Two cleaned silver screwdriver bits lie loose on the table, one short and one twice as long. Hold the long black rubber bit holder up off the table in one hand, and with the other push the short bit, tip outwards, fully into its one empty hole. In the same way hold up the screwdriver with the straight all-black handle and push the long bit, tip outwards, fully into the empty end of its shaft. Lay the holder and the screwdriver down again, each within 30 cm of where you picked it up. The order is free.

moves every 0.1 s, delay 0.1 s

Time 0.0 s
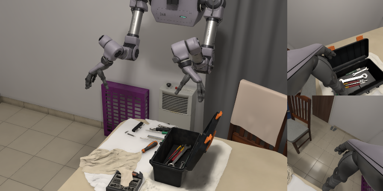C529 R441726679505597475408514536096t515488623i526605624m505606625r484606622l460602603e482708756 L554710625474591469409488540096t515512623i526395624m505394625r484394622l460398603e584707708

hold
Rm500498500
Rm500481499r501490501l500498501
Rm500456485r504458494l505476507
Rm500445462r505437467l511447495
Ri500499500m500459456r503449447l512440467
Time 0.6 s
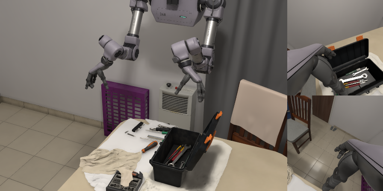C529 R441726679505597475408514536080t515488623i526605624m505561609r488562613l466574610e482708756 L554710625474591469409488540096t515512623i526395624m505394625r484394622l460398603e584707708

Rm500483469r501478457l507462454
Rr500496479l501490466
Ri500501500m500499494r500499493l499502485
Rm500500496r500500495l500501494
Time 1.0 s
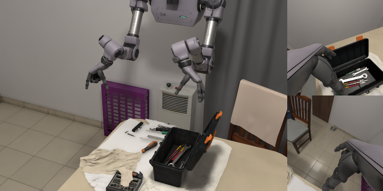C529 R441726679505597475408514536071t515488623i526605624m505544577r489539569l473538563e482708756 L554710625474591469409488540096t515512623i526395624m505394625r484394622l460398603e584707708

Rm500500497r500501497 L500500499
L501498496498499500500
Rl500500499 L503495490494497499500
L506491484491495498500
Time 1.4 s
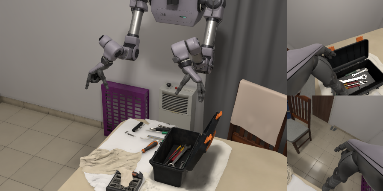C529 R441726679505597475408514536072t515488623i526605625m505544575r489540566l473538560e482708756 L555709623475590464408490539096t515512623i526395624m505394625r484394622l460398603e583707708

L508487478487494498500
L510481473483493498500
L512476469480492497500
L513470465476492496500
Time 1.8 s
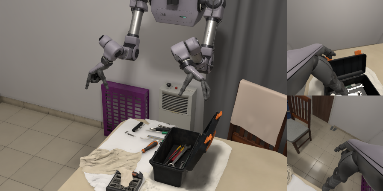C529 R441726679505597475408514536072t515488623i526605625m505544575r489540566l473538560e482708756 L559701611483580442405502530096t515512623i526395624m505394625r484394622l460398603e582706706

L512463464473493495500
L512455465470493493500
L510449467467495492500
L505443470465498491500
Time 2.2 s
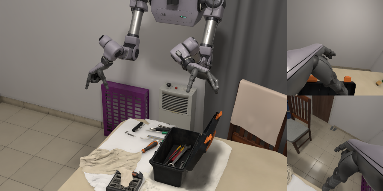C529 R441726679505597475408514536072t515488623i526605625m505544575r489540566l473538560e482708756 L565681594496549413404521517096t515512623i526395624m505394625r484394622l460398603e580703703

L499440475466502490500
L491437480466505489500
L482437485466509486500
L472440490469513484500
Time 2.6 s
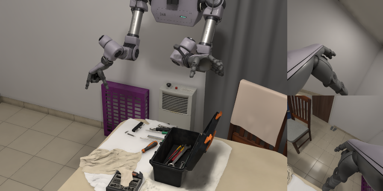C529 R441726679505597475408514536072t515488623i526605625m505544575r489540566l473538560e482708756 L561652584493503400410543507096t515512623i526395624m505394625r484394622l460398603e576700699

L462446494472517481500
L455456497477520480500
L449468500482522478500
L447480501487523476500
